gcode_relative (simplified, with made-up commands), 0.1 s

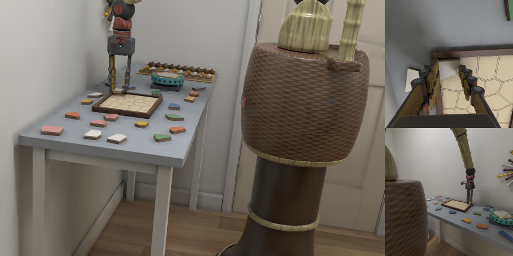R 609 -263 46, 0 0 -100, -97 25 0, 36. Base. Camera 601 1467 457, -15 -94 -30, -99 13 10

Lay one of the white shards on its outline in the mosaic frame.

G91 G1 X0.5 Y0.1 Z-2.2 A0.0 B0.0 C0.0 S32.1
